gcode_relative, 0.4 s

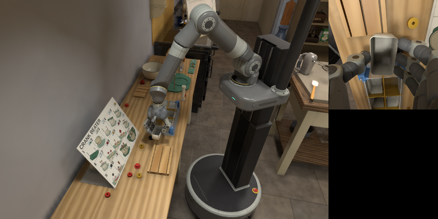R 548 -40 127, 3 -1 -100, 81 -59 3, 44, tips 0 -35 175, 30 33 178, 0 33 178, -30 32 178. Base. Camera 847 910 1036, -27 -75 -61, -94 33 1

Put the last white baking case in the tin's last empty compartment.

G91 G1 X-38.7 Y-105.2 Z-1.3 A0.0 B-0.1 C4.6 S29.3
